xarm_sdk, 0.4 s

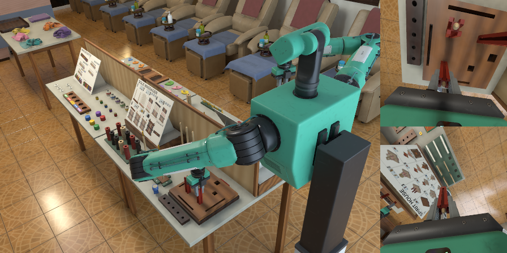R 450 -366 1318, 0 0 -100, -30 -95 0, 22. L 449 186 938, 0 0 -100, 2 -100 0, 22. Base. Camera -541 856 2166, 69 -45 -57, -58 -81 -7
right.set_servo_cartesian([450.1, -365.8, 1318.4, -179.9, -0.2, -17.6])
right.set_gripper_position(168)
left.set_servo_cartesian([449.0, 186.0, 937.9, -180.0, 0.0, 1.0])
left.set_gripper_position(168)
base.move(0.0, 0.0, 0.0)

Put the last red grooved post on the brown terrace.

right.set_servo_cartesian([451.1, -297.8, 1313.6, -179.9, -0.1, -14.8])
right.set_gripper_position(98)
left.set_servo_cartesian([449.2, 186.5, 961.8, -179.9, 0.0, 1.0])
left.set_gripper_position(291)
base.move(0.0, -0.1, 0.0)
